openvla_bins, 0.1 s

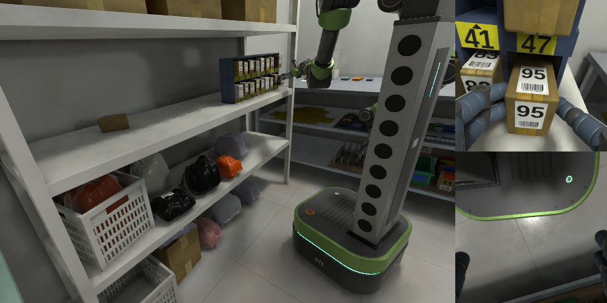R 797 29 1250, 6 91 41, -59 -30 75, 126, tips 0 -75 146, 12 74 147, -12 74 147. L 372 -509 1572, -72 11 68, 61 -36 70, 44, tips 0 31 145, 12 -30 147, -12 -30 147. Base. Camera 1114, -6 -91 -41

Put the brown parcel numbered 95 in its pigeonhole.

128 128 128 128 128 128 255 128 128 128 128 128 128 128 128 128 128 128 128 128 128 128 59 128 128 128 128 128 128 128 128 128 128 128 128
